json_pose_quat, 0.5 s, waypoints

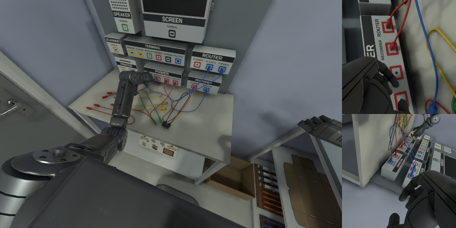R 502 -360 1056, 90 -8 -42, 9 100 0, 13, tips 15 22 90, 15 57 91, 6 36 62, -8 34 55, -18 33 50. L 655 392 934, 54 48 -69, -67 75 -1, 13, tips 14 -22 90, 14 -57 92, 6 -36 62, -8 -33 55, -18 -33 50. Base. Head 21 52. Camera 123 26 1395, 57 22 -79, 35 -94 0
{"right": {"position": [0.502, -0.360, 1.056], "rotation": [0.538, 0.037, 0.842, -0.025], "gripper": 0.013, "thumb": [0.015, 0.022, 0.090], "index": [0.015, 0.057, 0.091], "middle": [0.006, 0.036, 0.062], "ring": [-0.008, 0.034, 0.055], "little": [-0.018, 0.033, 0.050]}, "left": {"position": [0.655, 0.392, 0.934], "rotation": [0.368, -0.330, 0.858, 0.136], "gripper": 0.013, "thumb": [0.014, -0.022, 0.090], "index": [0.014, -0.057, 0.092], "middle": [0.006, -0.036, 0.062], "ring": [-0.008, -0.033, 0.055], "little": [-0.018, -0.033, 0.050]}, "base": [0.000, 0.000, 0.000], "head": [0.358, 0.908]}

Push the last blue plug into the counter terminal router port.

{"right": {"position": [0.503, -0.360, 1.056], "thumb": [0.015, 0.021, 0.090], "little": [-0.018, 0.033, 0.049]}, "left": {"position": [0.682, 0.413, 0.885], "rotation": [0.312, -0.393, 0.853, 0.142], "thumb": [0.014, -0.021, 0.090], "index": [0.014, -0.057, 0.091], "little": [-0.017, -0.033, 0.049]}}
